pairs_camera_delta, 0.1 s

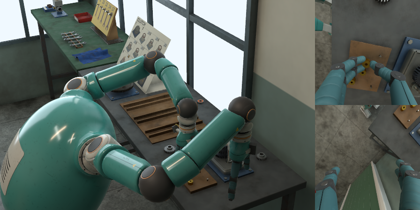R 234 217 1334, 4 87 49, 37 -47 80, 126, tips 0 -75 146, 12 74 147, -12 74 147. L 114 216 1715, 4 87 48, 83 -30 47, 9, tips 0 13 145, 12 -13 147, -12 -13 147. Base. Camera 1070, -4 -87 -49

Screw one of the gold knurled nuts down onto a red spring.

R: position x=+0 y=+0 z=+0 | L: position x=-9 y=-34 z=-1 rotation rx=+0.0 ry=-0.2 rz=-0.1 grip=-9 thumb thumb_x=+0 thumb_y=-9 thumb_z=-4 index index_x=+0 index_y=+6 index_z=-2 middle middle_x=+0 middle_y=+8 middle_z=-3 | base forward=+0 left=+0 turn_left=+0.0
